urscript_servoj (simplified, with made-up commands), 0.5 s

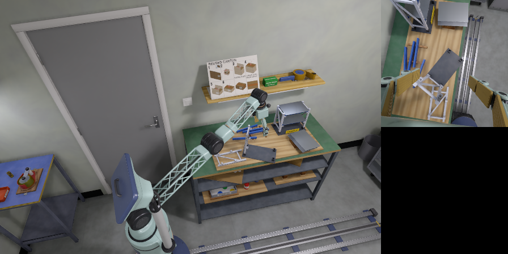R joints 5 -78 14 -3 -107 25, -1087 109 327, -16 7 -98, 51 86 -2, 153. Torso joints 146. Base. Camera 198 819 1678, -46 -57 -68, -73 68 -8
servoj([0.0797, -1.3553, 0.2489, -0.0607, -1.8650, 0.4355])
rq_move(34)
set_torso([0.146])
set_base([0.000, 0.000, 0.0000])

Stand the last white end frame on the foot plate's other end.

servoj([0.0791, -1.3648, 0.2728, -0.0615, -1.8788, 0.4355])
set_base([0.041, -0.027, 0.0009])
